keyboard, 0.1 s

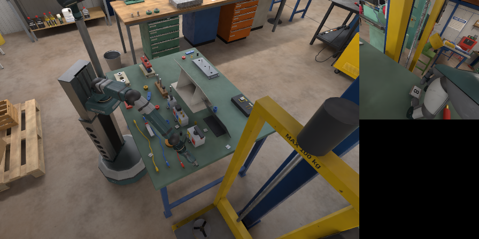R 89 1221 631, 28 95 15, 55 -3 -84, 25, tips 17 19 107, 16 75 108, 6 44 74. Base. Camera 1226, 0 77 63, 100 0 0

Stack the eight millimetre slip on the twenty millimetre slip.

> d1 f2
